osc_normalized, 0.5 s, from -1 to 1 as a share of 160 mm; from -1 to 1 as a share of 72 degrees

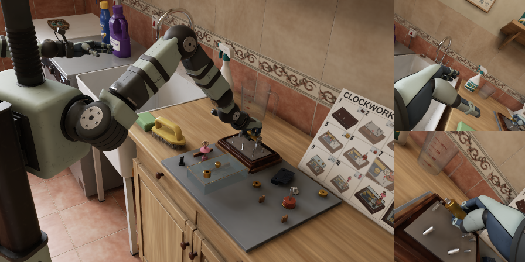R 582 -410 61, 23 -1 -97, 87 -44 21, 0, tips 13 36 102, 19 45 103, 5 45 103, -9 36 47. L 535 201 270, 19 -97 -15, -98 -19 1, 81, tips 13 10 103, 18 -89 104, 3 -89 105, -11 -90 102. Base. Camera -514 -808 761, 75 42 -51, 50 -86 3

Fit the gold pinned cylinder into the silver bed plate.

[-0.014, 0.022, 0.003, 0.000, 0.000, 0.000, 1.00, 0.000, 0.013, 0.006, 0.000, 0.000, 0.000, 0.000, -0.015, -0.004, 0.000, 0.000, 0.000, 0.000, 0.000, 0.000, 0.000, 0.000, 0.000, -1.00, 0.000, 0.000, 0.000, 0.000, 0.000, 0.000, 0.000, 0.000, 0.000, 0.000, 0.000, 0.000, 0.000, 0.000, 0.000]
